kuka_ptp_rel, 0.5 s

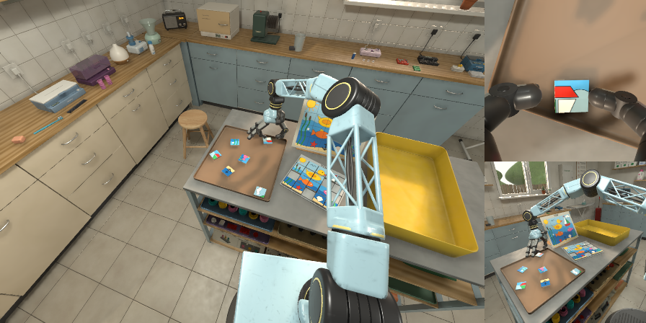R joints 6 66 35 62 -28 75 -72, 842 163 53, -26 1 -97, -14 99 5, 50, tips 0 -37 159, 30 124 157, 0 36 161, -30 124 157. Torso joints 578. Base. Camera 16 214 844, 62 8 -78, 14 -99 0

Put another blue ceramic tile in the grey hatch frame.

PTP_REL {A1 -2.44, A2 2.88, A3 -0.45, A4 -4.78, A5 -0.81, A6 1.71, A7 -1.85}
GRIP(49.5)
